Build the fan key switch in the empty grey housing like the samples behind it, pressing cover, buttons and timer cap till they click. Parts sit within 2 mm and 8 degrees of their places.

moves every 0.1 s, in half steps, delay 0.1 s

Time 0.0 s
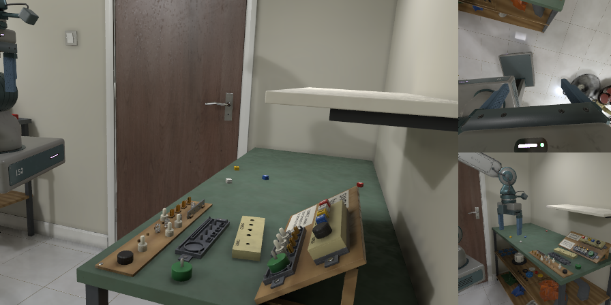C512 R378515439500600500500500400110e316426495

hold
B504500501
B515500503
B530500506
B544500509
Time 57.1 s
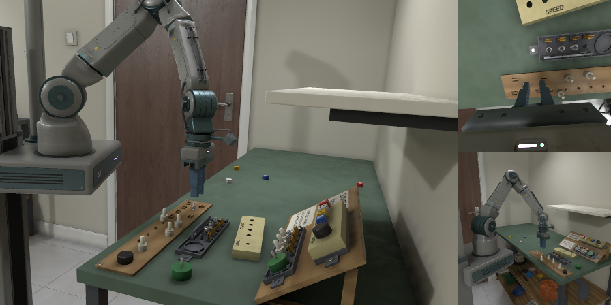C512 R483577475501600500470500405021e448451519

R490520537e497502514
R494516517e504504505
R497508505
hold
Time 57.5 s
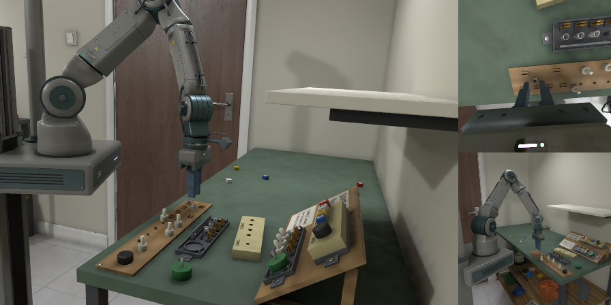C512 R481580483501600500470500405021e447451523

hold
R501516498
R500532500
R500538500
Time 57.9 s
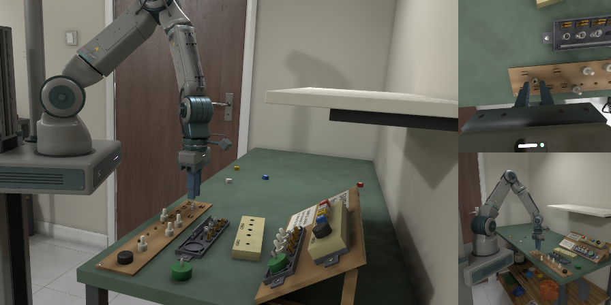C512 R481582482501600500469501405021e448451523

R500530500
R500518500
hold
hold
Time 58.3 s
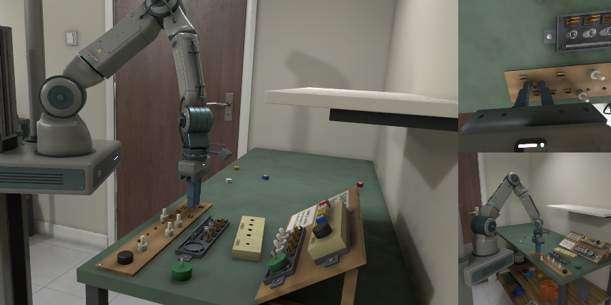C512 R481588482501600500470501405021e451455520

hold
R500500500500500500487
hold
hold
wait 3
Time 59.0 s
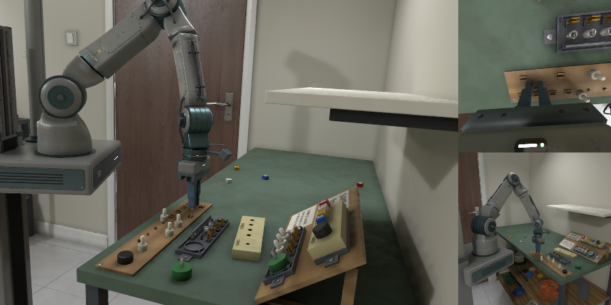C512 R481588483501600500470501405012e452455520

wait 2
R500492500
R500478500
R499462497
R500454496
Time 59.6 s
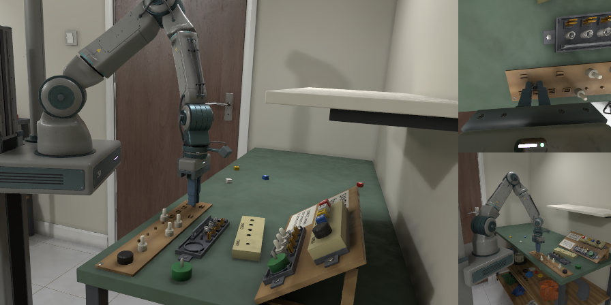C512 R481584482501600500470501405012e449453521

R506454476
R512460446e494494486
R516472412e514508464
R522482387e528518445
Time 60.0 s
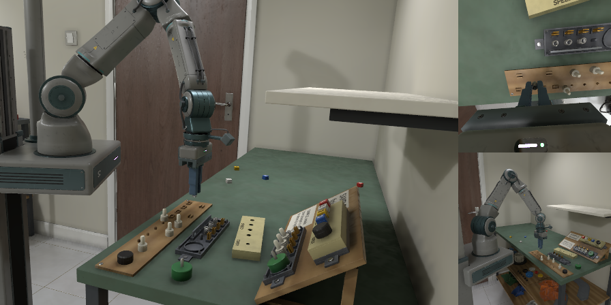C512 R482576475501600500470501405012e446450521

R524492375e538526430
R525498371e541536424
R523508381e539540428
R520514400e532540433
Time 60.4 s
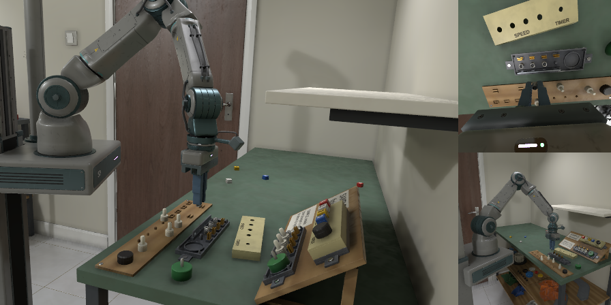C512 R487575451500600501470501405012e453455508

R514524429e526536448
R508532459e522532466
R505536482
R502534496
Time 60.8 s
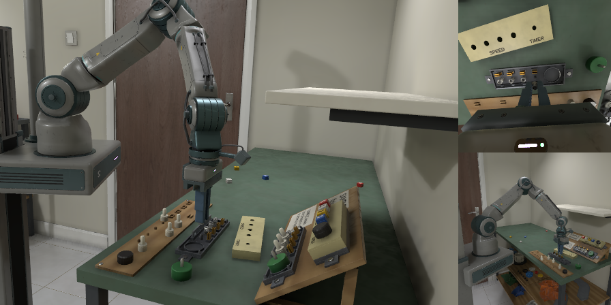C512 R490580438501600501470501405012e459463497

R500524500
R498512499
hold
hold
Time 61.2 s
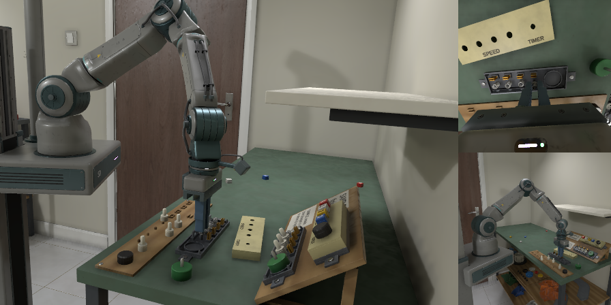C512 R490585437501600500470501405012e461466495

hold
R502502501
R502506501
R501510503
R501512503
R500516500
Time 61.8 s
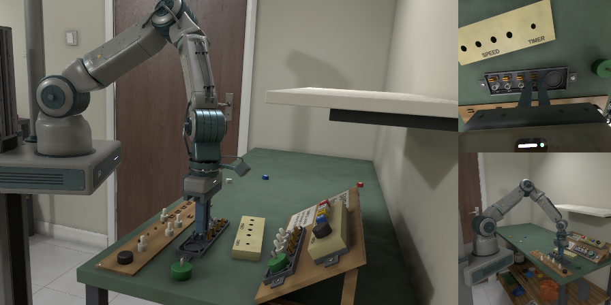C512 R490586438501600500470501405012e462466495

R500516500
R500510500
hold
R500500500
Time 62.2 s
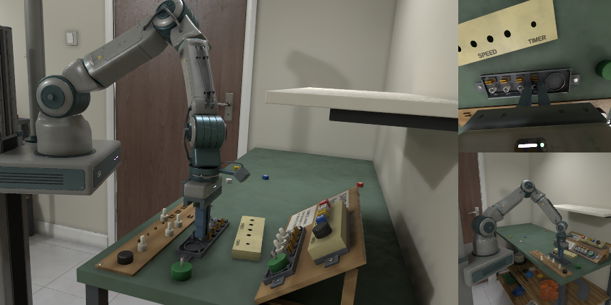C512 R490588438501600500470501405012e463468494

hold
hold
R500500500500500500510
R500500500500500500507
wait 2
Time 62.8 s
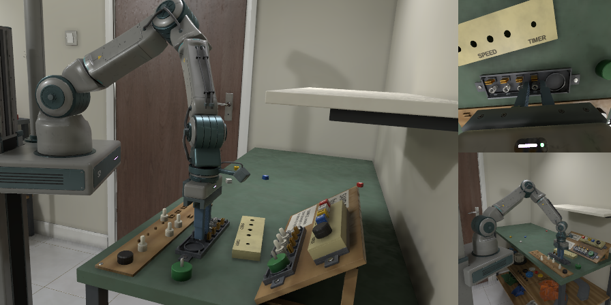C512 R490588438501600500470501405019e463468494

R500492500
R500476500
R499460502
R495452504
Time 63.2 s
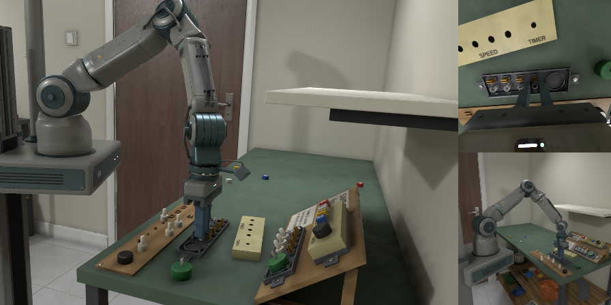C512 R490587438501600500470501405019e462467495

R482456518
R459464540e467456533
R441480558e463454537
R435498566e466458532
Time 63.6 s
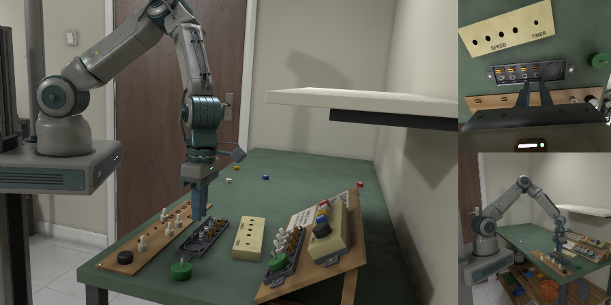C512 R487578441501600500470501405019e457459499

R446512553e477472519
R465520534e492490507
R484518514
R495510504
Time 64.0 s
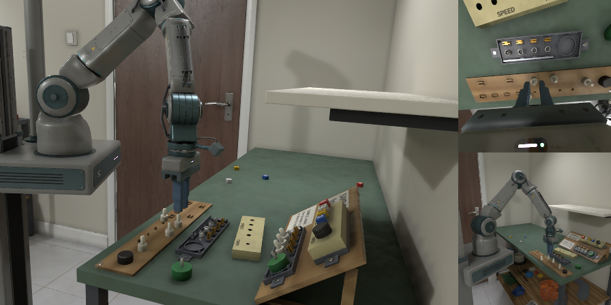C512 R475580452501600500470500405019e452453503

hold
hold
R500514500
R500526500
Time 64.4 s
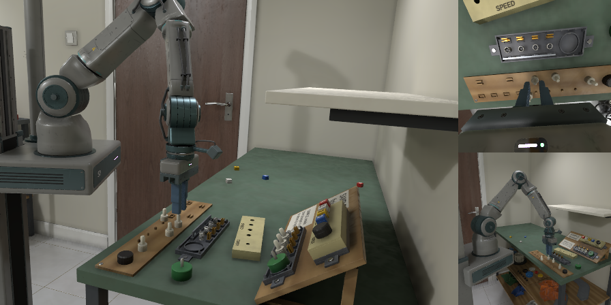C512 R475580452501600500470500405019e452453503

R500530500
R500524500
hold
R500504500
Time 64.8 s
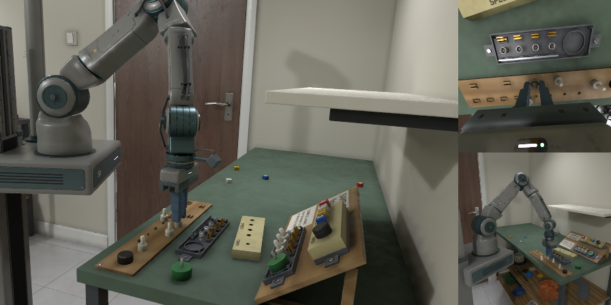C512 R475586452501600500470500405019e454456501

R500500500
hold
hold
R500500500500500500482
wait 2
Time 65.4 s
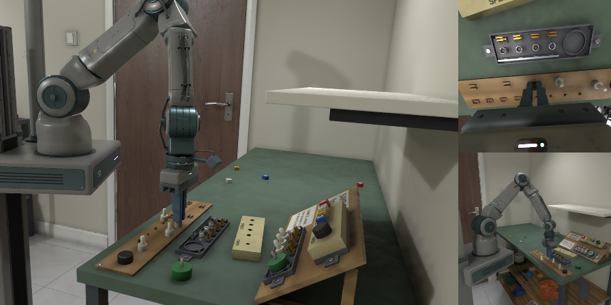C512 R475586452501600500470500405008e455457501

hold
R500492500
R500480500
R500466500
R500452500
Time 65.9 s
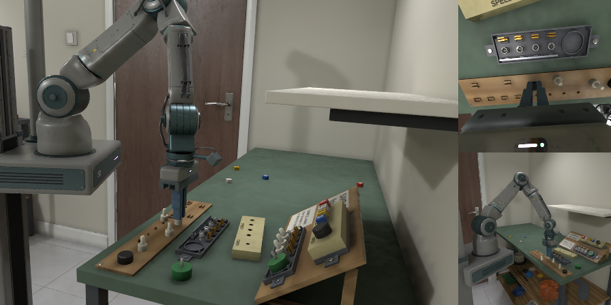C512 R475583452501600500470500405008e453454502

R509450500
R530458499
R557476498e514516521
R583494495e532536516
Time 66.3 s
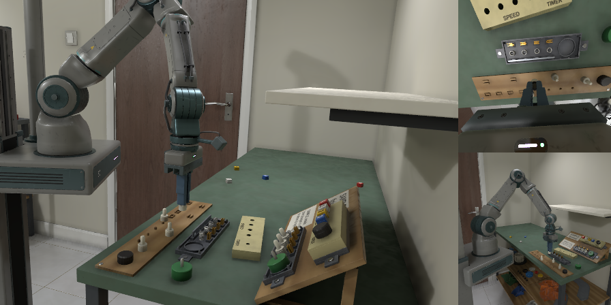C512 R479575452501600500470501405008e450451505

R584512498e540544509
R566526498e537542499
R538534499e528534494
R516532499e520524492
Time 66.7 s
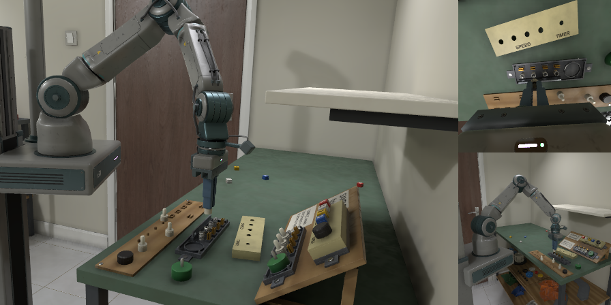C512 R494577452500600500470500405008e457459507

R503522499
R500510500
hold
R500500500
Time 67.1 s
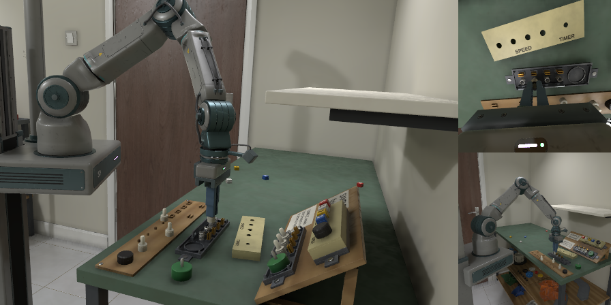C512 R495581452501600500470501405008e460463506

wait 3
R500502500
R500504500
R500508500
R500512500
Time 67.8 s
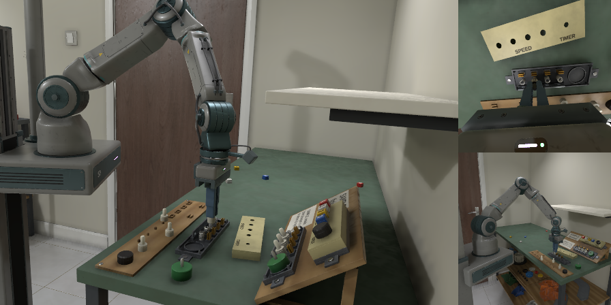C512 R495582452501600500470501405008e460463506

R500514500
R500514500
hold
R500504500
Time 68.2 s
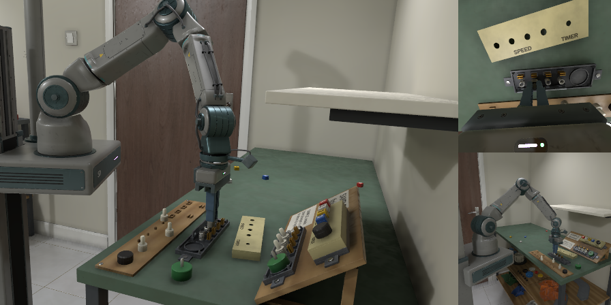C512 R495585452501600500470501405008e461464505

hold
hold
R500500500500500500510
R500500500500500500509
hold
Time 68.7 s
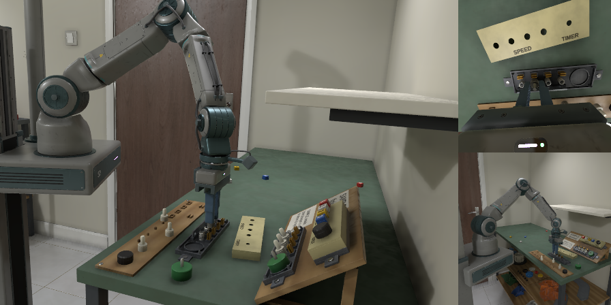C512 R495585452501600500470501405018e461464505

hold
R500490500
R500476500
R493462496
R482458491
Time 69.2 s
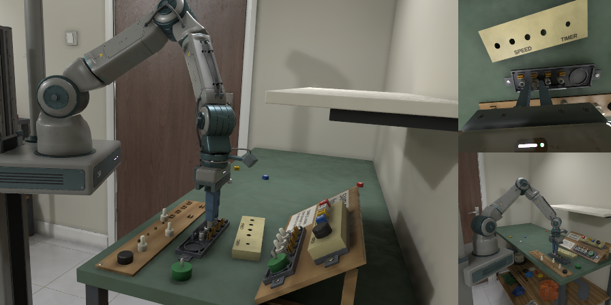C512 R495583452501600500470501405017e460463506

R457464478
R425476462e470466476
R405492449e473472461
R407508450e479482453
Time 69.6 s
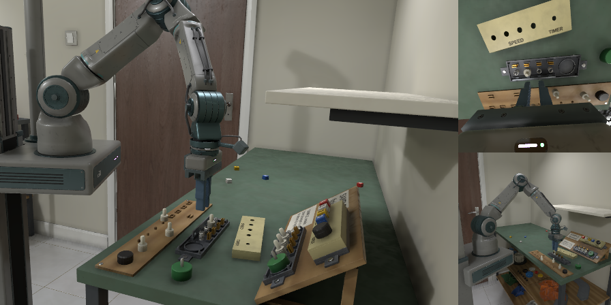C512 R487576448501600500470501405017e455457504

R431522464e491494457
R461526480
R484522492
hold
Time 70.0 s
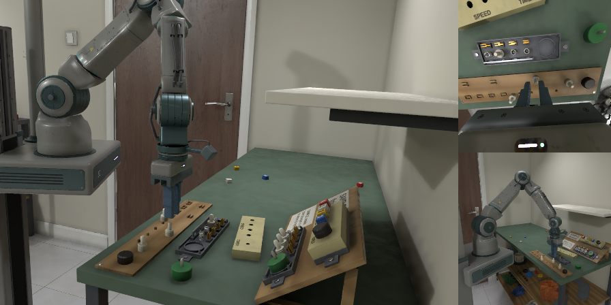C512 R472579439501600500470501405017e452455495

hold
hold
R500512500
R500526500
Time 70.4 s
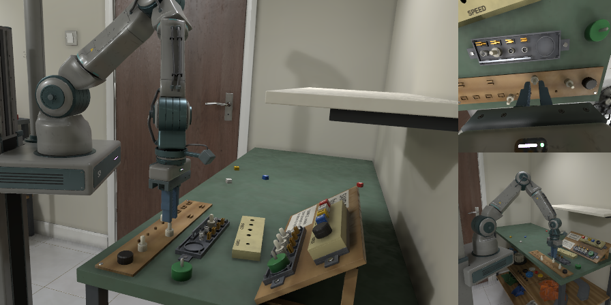C512 R472580439501600500470500405017e453455494

R500530500
R502524501
R500512500
R500504500
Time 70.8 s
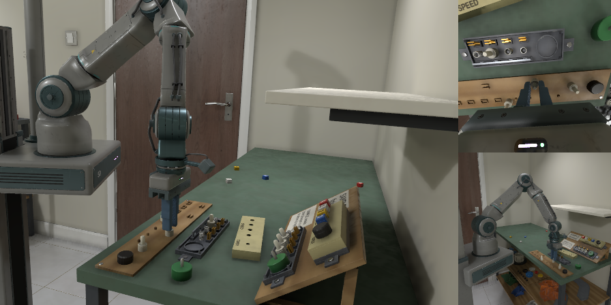C512 R472586439501600500470500405017e455458492

R500500500
hold
hold
R500500500500500500484
hold
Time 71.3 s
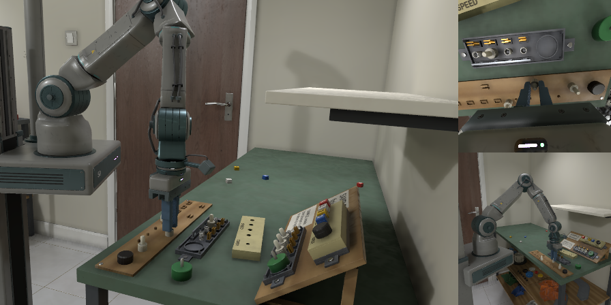C512 R472586439501600500470500405012e455458492

hold
hold
R500494500
R500482500
R500468500
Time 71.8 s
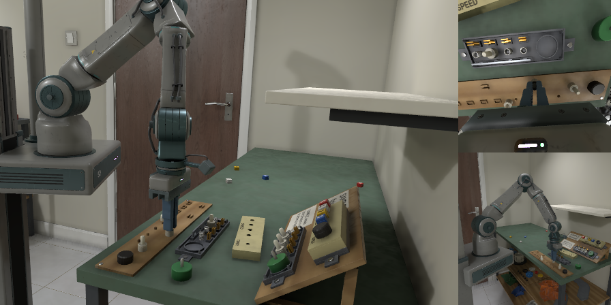C512 R472586439501600500470500405008e455458492

R500454500
R507452499
R520458497
R543476495e511510519
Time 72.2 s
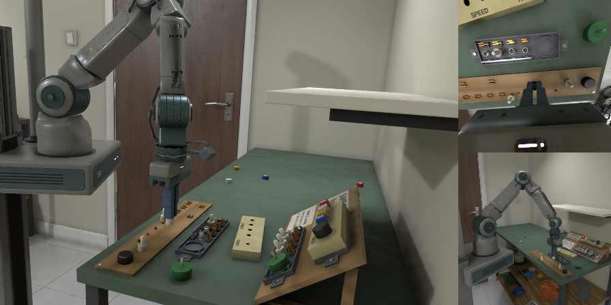C512 R472578439501600500470500405008e451454495

R573492490e528530515
R581510492e538542506
R569526493e537542494
R543532495e528536490
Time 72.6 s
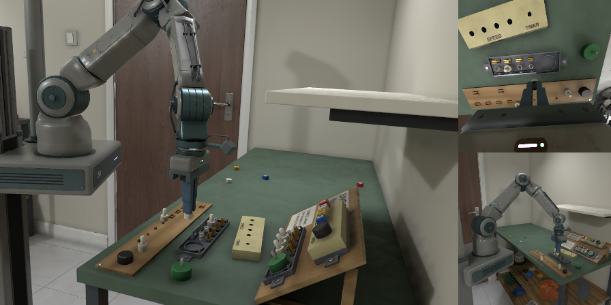C512 R484575438500600500470500405008e456458498

R520530497e519524489
R505520498e510514494
R500510500
hold
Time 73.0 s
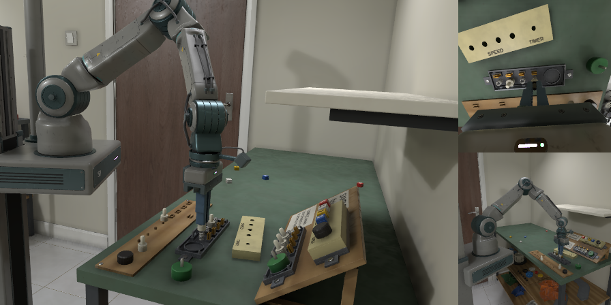C512 R490581438501600500470501405008e460464496

hold
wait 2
R500502500
R500504500
R500508500
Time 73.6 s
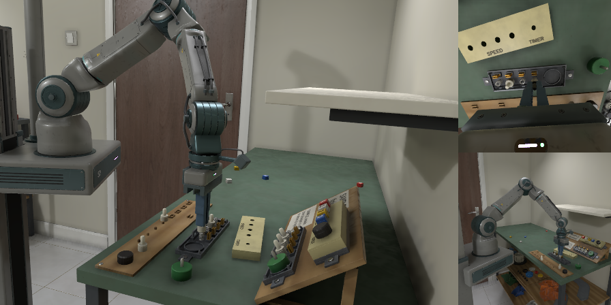C512 R490581438501600500470501405008e460464496

R500512500
R500514500
R500514500
hold
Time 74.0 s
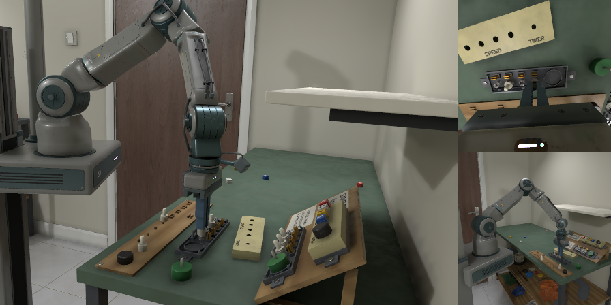C512 R490584438501600500470501405008e461466495

hold
R500500500
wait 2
R500500500500500500510
R500500500500500500509
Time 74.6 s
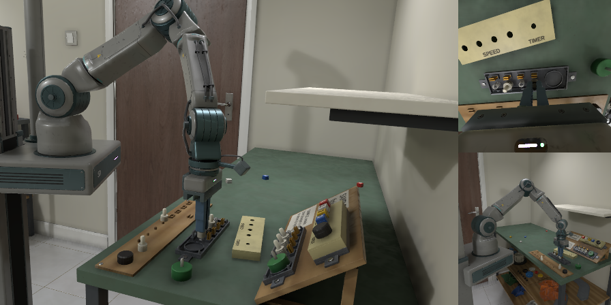C512 R490585438501600500470501405008e461466495

hold
hold
R500492500
R500478500
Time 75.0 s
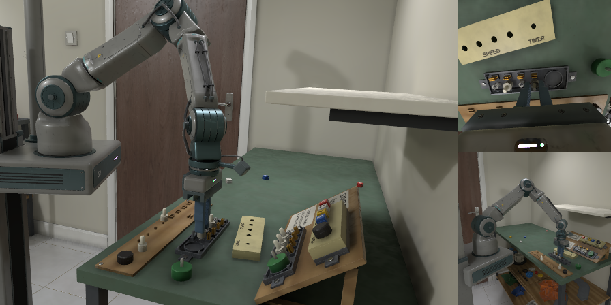C512 R490584438501600500470501405017e461466495

R495464497500498500500
R486460493500492500500
R465466480500478500500
R438474464500458500500
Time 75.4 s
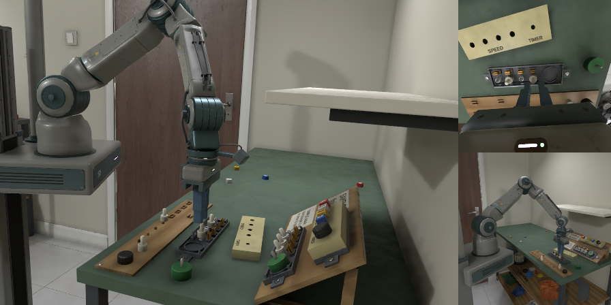C512 R487577436501600500476500403017e457460495

R414484449500442500500e458464447
R403494444500432500500e454468436
R407506448500434500500e458478433
R420516455500444500500
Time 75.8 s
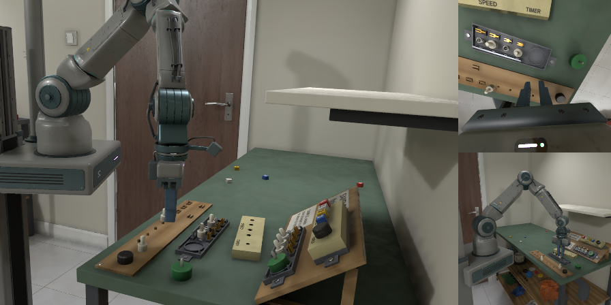C512 R472575426501600500514500401017e451455486

R440522467500460500500
R468524484500478500500
R488518494500490500500
R498510499
